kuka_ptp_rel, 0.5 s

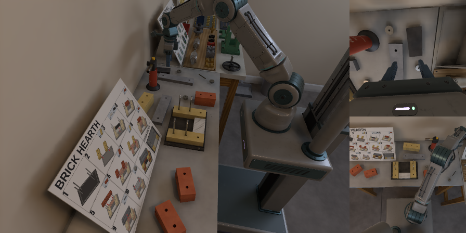R joints 22 45 -17 78 13 60 -43, 576 -320 86, -1 0 -100, 4 -100 0, 58. Torso joints 513. Base. Camera 397 753 683, 8 -73 -68, -98 -17 6

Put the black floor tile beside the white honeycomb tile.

PTP_REL {A1 2.32, A2 5.40, A3 1.06, A4 -5.12, A5 0.44, A6 -0.24, A7 -2.10}
